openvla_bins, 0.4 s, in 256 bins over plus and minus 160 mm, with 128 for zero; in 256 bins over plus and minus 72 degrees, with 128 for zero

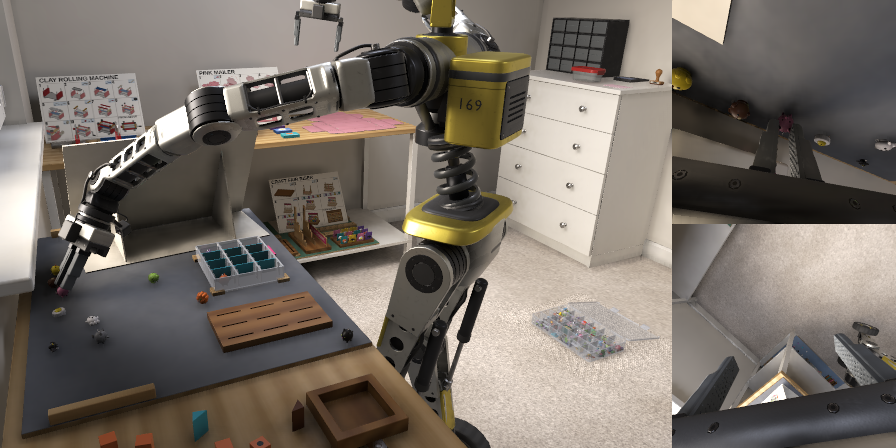R -58 -535 1681, -13 89 45, 98 18 -7, 110. L -524 111 1091, -38 92 -9, 76 26 -60, 14. Base. Camera 551, 1 -93 -37

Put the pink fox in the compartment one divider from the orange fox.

128 128 128 128 128 128 255 133 116 129 128 128 128 22 128 128 128
